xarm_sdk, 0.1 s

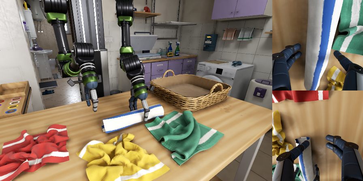R 534 -170 978, 0 0 -100, -100 1 0, 44, tips 0 -31 145, 12 30 147, -12 30 146. L 614 21 918, 1 0 -100, 100 0 1, 88, tips 0 53 145, 12 -52 147, -12 -52 147. Base. Camera 1108 -289 1263, -80 47 -36, 51 86 0
right.set_servo_cartesian([534.0, -170.0, 977.7, -180.0, -0.2, -90.7])
right.set_gripper_position(297)
right.move_thumb(0.0, -31.0, 145.1)
right.move_index(11.5, 30.3, 146.6)
right.move_middle(-11.5, 30.2, 146.3)
left.set_servo_cartesian([613.9, 21.3, 918.5, 179.7, 0.0, 89.9])
left.set_gripper_position(593)
left.move_thumb(0.0, 53.0, 145.5)
left.move_index(11.5, -52.4, 146.7)
left.move_middle(-11.5, -51.5, 146.5)
base.move(0.0, 0.0, 0.0)

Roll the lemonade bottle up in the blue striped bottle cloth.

right.set_servo_cartesian([534.1, -170.0, 977.6, -180.0, -0.2, -90.7])
right.move_thumb(0.0, -30.9, 145.2)
right.move_index(11.5, 30.7, 146.4)
right.move_middle(-11.5, 30.4, 146.0)
left.set_servo_cartesian([614.3, 21.3, 915.8, 179.6, 0.1, 89.9])
left.set_gripper_position(598)
left.move_thumb(0.0, 53.1, 145.4)
left.move_index(11.5, -52.0, 146.7)
left.move_middle(-11.5, -51.9, 146.5)
